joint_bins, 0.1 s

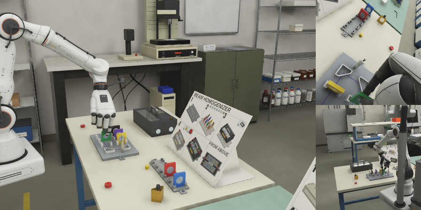R joints 3 7 118 -47 78 93, 484 -96 98, 1 23 -97, -28 -93 -22, 0, tips 22 51 176, 23 77 179, 9 63 95, -14 59 84, -30 58 76. Torso joints 529. Camera -135 -1315 625, 58 76 -29, 80 -60 0

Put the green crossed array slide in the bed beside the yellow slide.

128 133 124 128 133 127 0 128 128 128 128 128 128 128 128 128 128 128 128 128 128 128 128
